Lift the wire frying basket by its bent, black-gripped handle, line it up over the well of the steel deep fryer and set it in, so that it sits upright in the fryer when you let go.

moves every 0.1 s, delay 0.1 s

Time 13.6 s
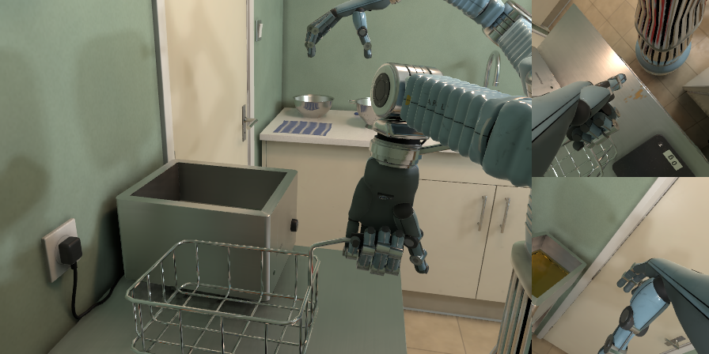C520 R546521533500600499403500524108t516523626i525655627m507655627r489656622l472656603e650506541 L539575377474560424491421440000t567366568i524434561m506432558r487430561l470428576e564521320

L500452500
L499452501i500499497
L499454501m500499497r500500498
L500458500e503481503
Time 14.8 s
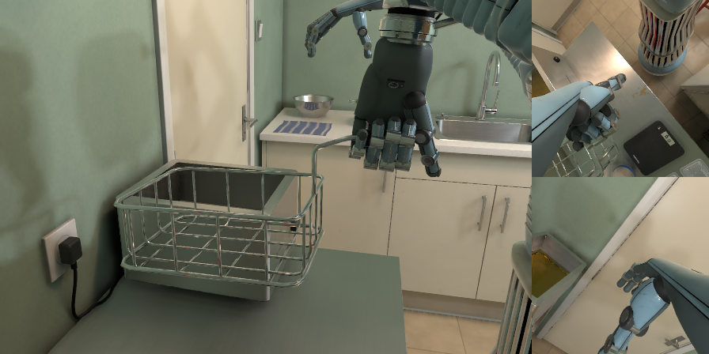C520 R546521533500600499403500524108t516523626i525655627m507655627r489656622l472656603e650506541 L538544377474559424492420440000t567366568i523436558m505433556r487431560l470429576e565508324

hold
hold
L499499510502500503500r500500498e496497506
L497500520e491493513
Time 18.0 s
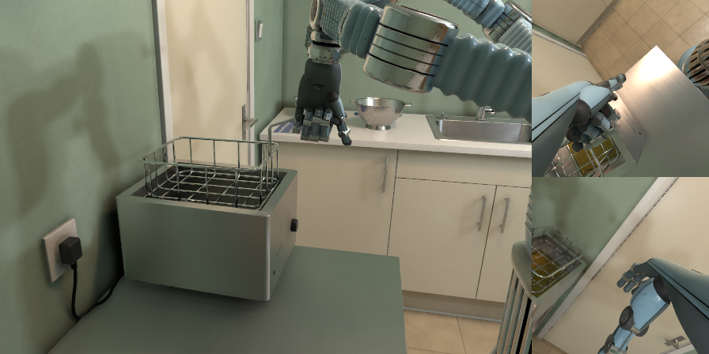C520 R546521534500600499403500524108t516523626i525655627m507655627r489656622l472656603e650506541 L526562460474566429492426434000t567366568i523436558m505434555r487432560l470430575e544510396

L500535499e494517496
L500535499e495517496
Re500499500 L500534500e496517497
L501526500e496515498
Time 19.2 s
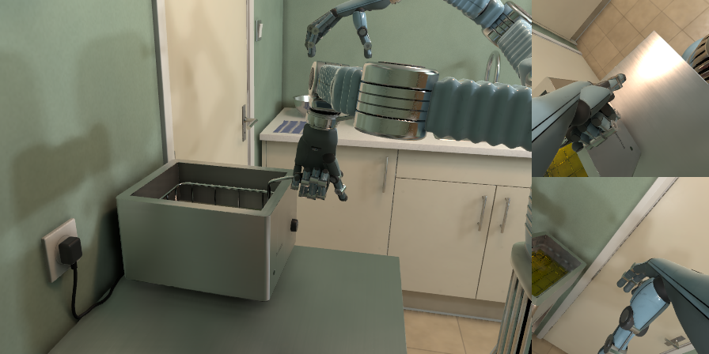C520 R547521534500600499403500524108t516523626i525655627m507655627r489656622l472656603e650507541 L526589460474566430493426433000t567366568i523436558m505434555r487432559l470430575e541524395

hold
L500500499500500500500t501501500i501499498m500500498l500500499
Li500498513m500500515r501500510l500498503
L501500500500500501500t500501500i499480541m500483546r501481542l499483516
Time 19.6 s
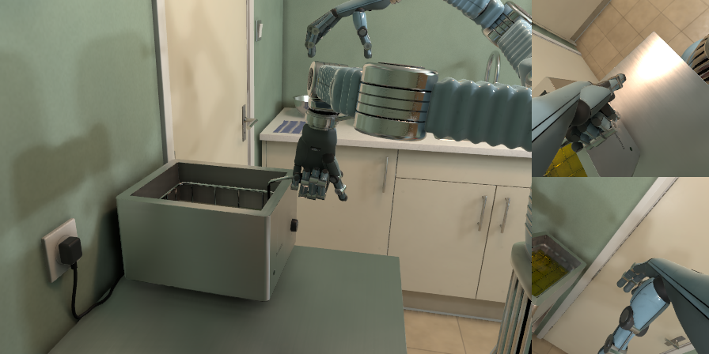C520 R547521534500600499403500524108t516523626i525655627m507655627r489656622l472656603e650507541 L526589460475566430492426433000t567367568i524437560m505435558r487433561l470430575e541524395

L502501501i500449552m500441562r500457551l497469521
Lt499500500i501445537m500438546r498449539
L501500501i501464513r498464514l498485506
Li501486502m500483501r499484503l499491502
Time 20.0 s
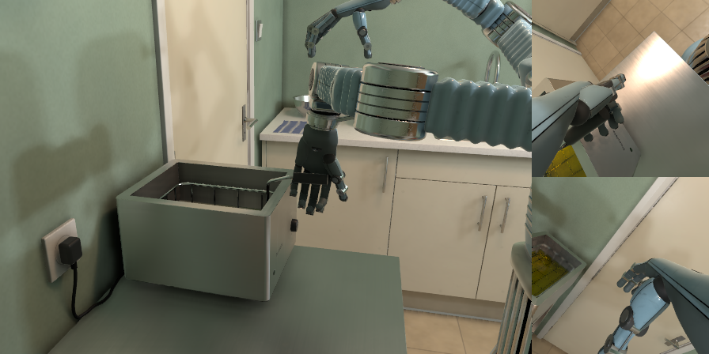C520 R547521534500600499403500524108t516523626i525655627m507655627r489656622l472656603e650507541 L527589461474566430492426433000t566367568i524383613m505376621r486384614l467400597e541524396

L501499500i500493500
L501500500
Li500497500
L501500501
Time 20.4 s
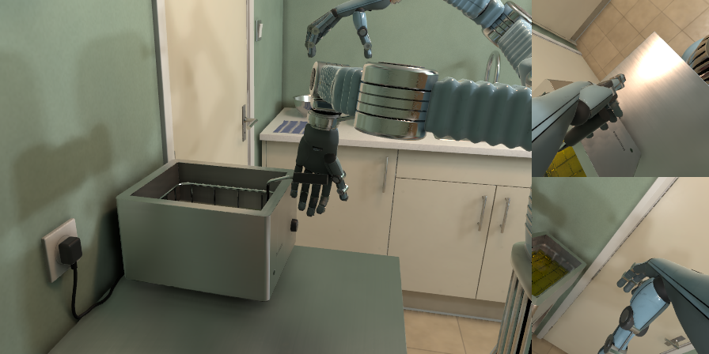C520 R547521534500600499403500524108t516523626i525655627m507655627r489656622l472656603e650507541 L527589461474566430493426433000t566367568i524377613m505370620r486379615l467394598e541524396

L503502507
L506503514
L508501523
L509497528
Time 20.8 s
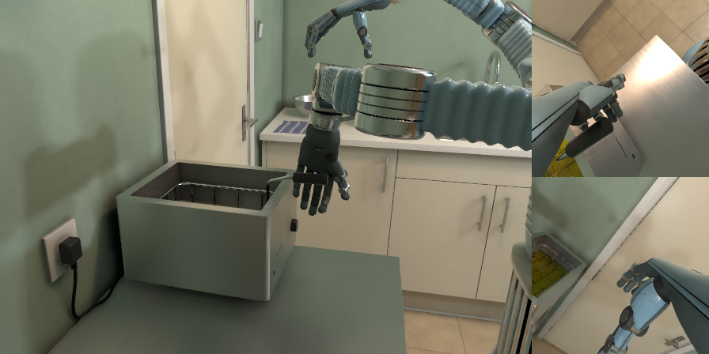C520 R546521533500600499403500524108t516523626i525655627m507655627r489656622l472656603e650507541 L529590467474566429493426433000t566367568i524376613m505370620r486379615l467394598e543525402

L508485525
L506472518
L504462509
L501456503e506475503
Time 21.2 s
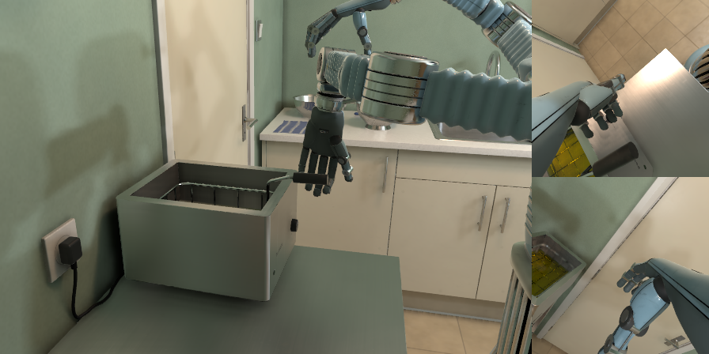C520 R547521534500600499403500524108t516523626i525655627m507655627r489656622l472656603e650507541 L532579476474566430493426433000t566367568i524376613m505370620r486379615l467394598e547520410

L500455501e507472503
L501459500
L501469500
L500479500
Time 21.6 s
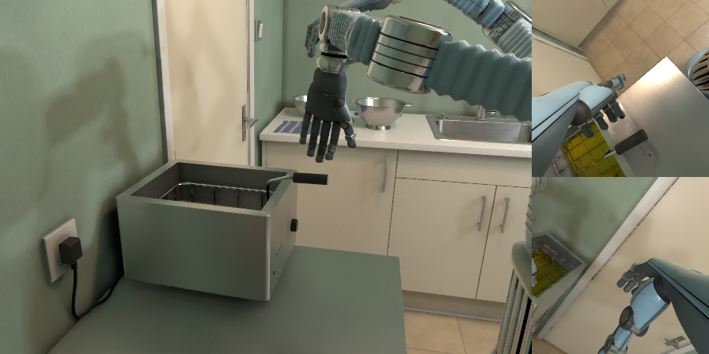C520 R547521534500600499403500524108t516523626i525655627m507655627r489656622l472656603e650507541 L532562476474566430493426433000t566367568i524376613m505370620r486379615l467394598e550510411

L499489500
hold
hold
hold
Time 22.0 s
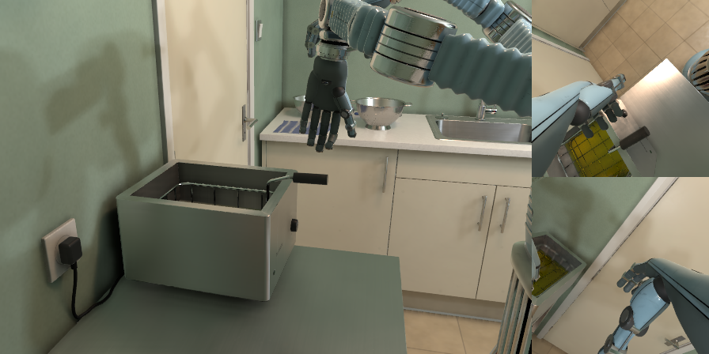C520 R547521534500600499403500524108t516523626i525655627m507655627r489656622l472656603e650507541 L532559476474566430493426433000t566367568i524376613m505370620r486379615l467394598e550509412

hold
hold
hold
hold
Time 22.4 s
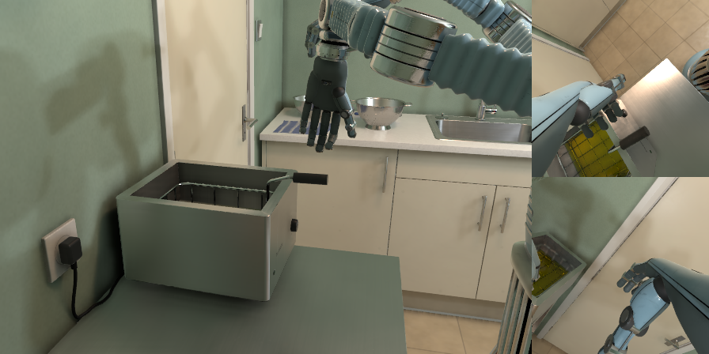C520 R547521534500600499403500524108t516523626i525655627m507655627r489656622l472656603e650507541 L532559476474566430493426433000t566367568i524376613m505370620r486379615l467394598e551509412

hold
hold
hold
hold
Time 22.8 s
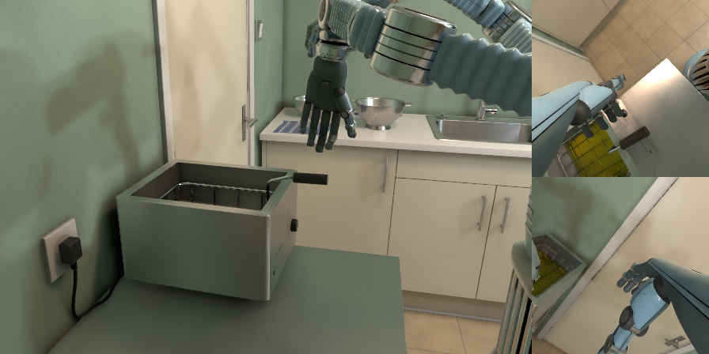C520 R547521534500600499403500524108t516523626i525655627m507655627r489656622l472656603e650507541 L532559476474566430493426433000t566367568i524376613m505370620r486379615l467394598e551509412

done
